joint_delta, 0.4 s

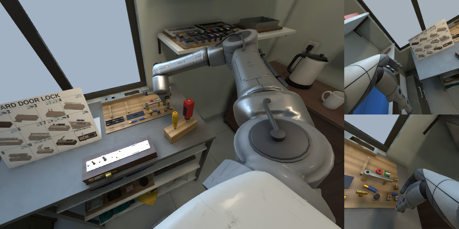R joints 75 70 -91 95 -131 70 -84, 642 -419 112, -1 -11 -99, 75 -66 6, 0, tips 18 39 122, 19 63 124, 7 47 80, -11 43 71. L joints -16 86 59 129 95 -95 32, 405 513 466, 0 0 -100, -100 0 0, 104, tips 9 10 133, 25 -112 135, 7 -113 135, -11 -113 131. Torso joints 722. Base. Head -39 46. Camera 117 -50 662, 54 -44 -72, -63 -78 0

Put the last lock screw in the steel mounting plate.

R458492493411494441475500t499500500i500499500m500500500r500500500 B500500500
